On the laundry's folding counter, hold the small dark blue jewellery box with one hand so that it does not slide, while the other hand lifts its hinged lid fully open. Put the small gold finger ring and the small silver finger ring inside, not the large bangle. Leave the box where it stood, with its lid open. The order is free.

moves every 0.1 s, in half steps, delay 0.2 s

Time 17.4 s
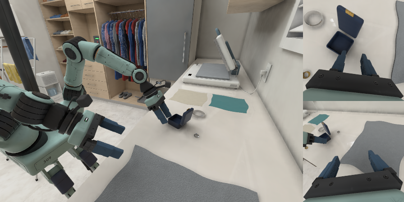C527 R476573326581558511513500401088e361508327 L515591382550584477459499409046e418515407

L483494646507468513500
L491502637505470513500
L497514620505474513500
L509532581503482509500
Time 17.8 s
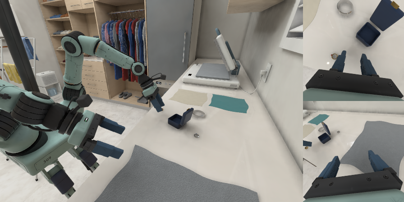C527 R476573326581558511513500401088e361508327 L510590406547587487475499403046e414510415

L519542542
L519538512
L513526502502498499500
hold
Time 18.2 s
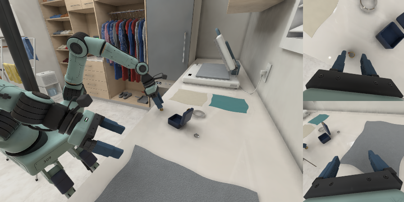C527 R476573326581558510513500401088e361508327 L512595419543590493485499401046e418511417

hold
hold
L500500500
hold
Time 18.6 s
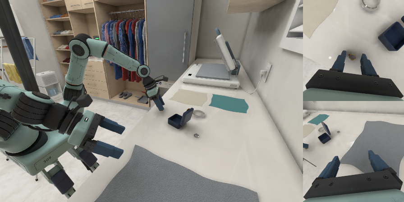C527 R476573326581558511513500401088e361508327 L513598419543590494486500401046e420513416

hold
L501506502
L503514503
L506518504
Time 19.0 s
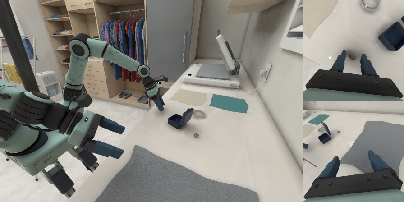C527 R476573326581558510513500401088e361508327 L513598419544590494485500401046e420513416

L507518502
hold
hold
hold
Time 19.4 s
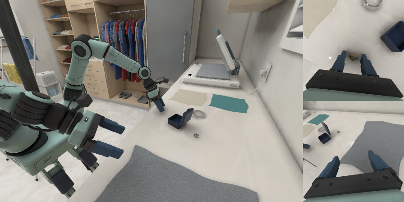C527 R476573326581558510513500401088e361508327 L514601419543590494485500401046e422514416

hold
L500500500500500500471
hold
hold
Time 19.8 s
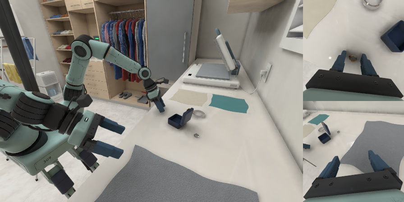C527 R476573326581558511513500401088e361508327 L514601419544590494485500401046e422514416

hold
L498484501
L492452501500500500496
L498434488500508500500
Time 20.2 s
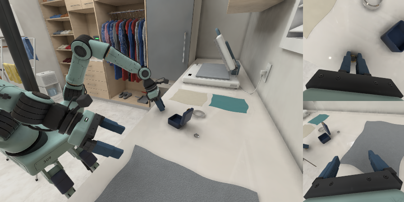C527 R476573326581558511513500401088e361508327 L514601419543590494485500401020e422514416

L508438463500524500500
L524458441500536500500
L536478426500544500500
L540490420500548500500
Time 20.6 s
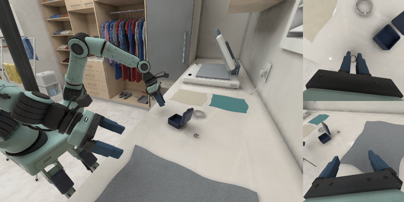C527 R476573326581558510513500401088e361508327 L514591416543590491478500402020e419512417

L541496418498550501500
L541498418498550501500
L542498420498550501500
L539500425499546498500
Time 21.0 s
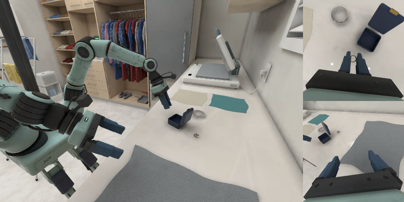C527 R476573326581558510513500401088e361508327 L521589403538590479452500412020e425516417

L533500436499540498500
L521500452499530498500
L514500472498518501500
L508500487
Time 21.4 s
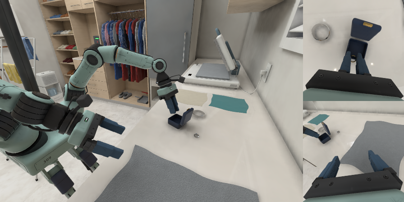C527 R476573326581558510513500401088e361508327 L527589390532590470431500428020e434524416

hold
L501500497500502500500
hold
hold
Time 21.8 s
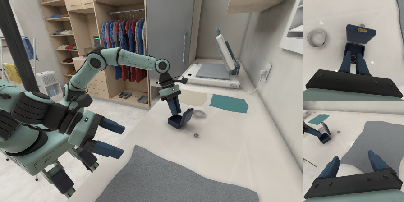C527 R476573326581558510513500401088e361508327 L529589388530590468427499432020e437527415

hold
L500516500
L499530498
L497542499
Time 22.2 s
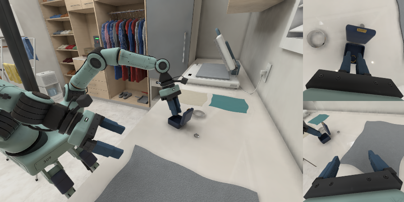C527 R476573326581558510513500401088e361508327 L529589388530590468427500432020e437527415

L498544501
L501536502
L501528502
L500516500
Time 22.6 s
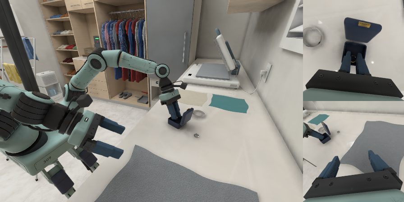C527 R476573326581558511513500401088e361508327 L528596388529590468427500432020e438528415

hold
hold
hold
L500500500500502500510
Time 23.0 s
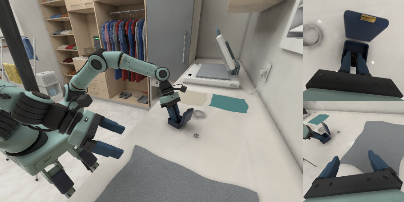C527 R476573326581558511513500401088e361508327 L528599388530590468427500432020e439529415

L500500500500500500506
L500496500
L500478500500500500500
L498460501499500498500
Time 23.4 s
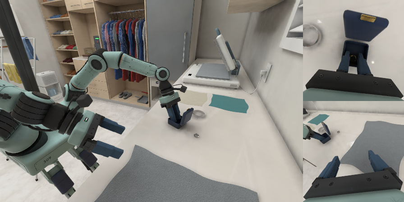C527 R476573326581558510513500401088e361508327 L528599388529590468426500432026e439529415

L492450507496500495500
L484454514490500491500
L478470521487500488500
L475486519485500488500
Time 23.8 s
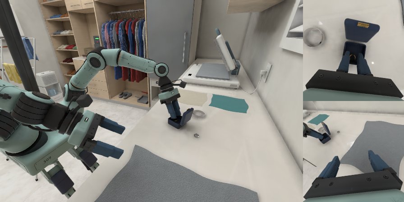C527 R476573326581558511513500401088e361508327 L528593388531589467427500432026e437527416

L481498513488500491500
L490500508494500496540
L497500503499500498540
L500500500500500500540
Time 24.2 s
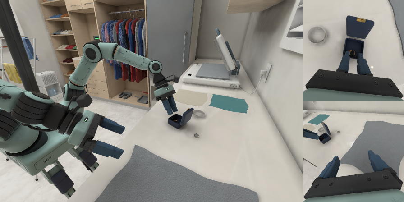C527 R476573326581558511513500401088e361508327 L524590391537584460427500432026e432519422

L500500500500500500527
hold
hold
L502504499
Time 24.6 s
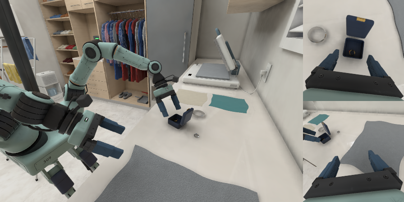C527 R476573326581558511513500401088e361508327 L524590391537584460427500432086e431519423

L507518491
L516534484
L520546478
L522548478
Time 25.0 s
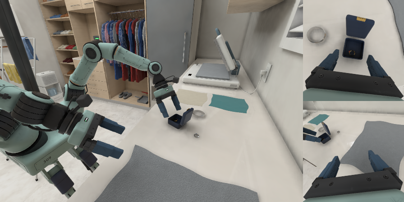C527 R476573326581558510513500401088e361508327 L525591391537584460426500432086e432519423

L516534484
L507518491
hold
hold
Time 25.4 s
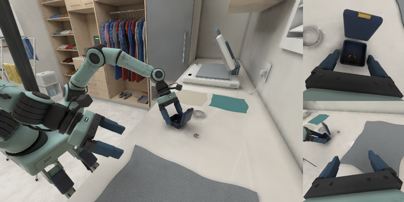C527 R476573326581558510513500401088e361508327 L528598387537584460426500432086e436524420

hold
L500500500500500500477
hold
hold
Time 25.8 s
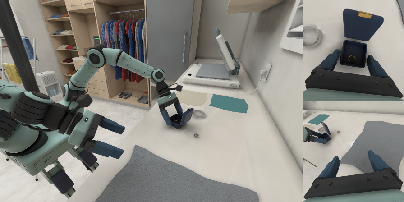C527 R476573326581558510513500401088e361508327 L528599387537584460426500432086e436524419

hold
hold
hold
L500488500500500500490
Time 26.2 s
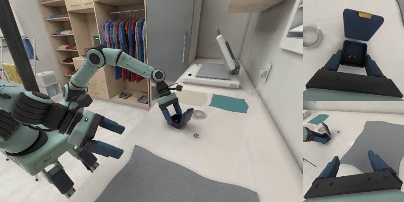C527 R476573326581558510513500401088e361508327 L528599387537584460426500432070e436524419

L502468499
L514456497500492500500
L532460493500480500500
L551476489500468500500
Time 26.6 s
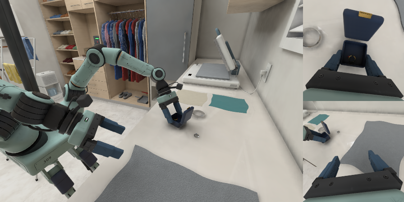C527 R476573326581558511513500401088e361508327 L528596387537584460427500432070e436524419

L565488486500460500500
L573496485499454498500
L576498486499452498500
L573500485499454498500
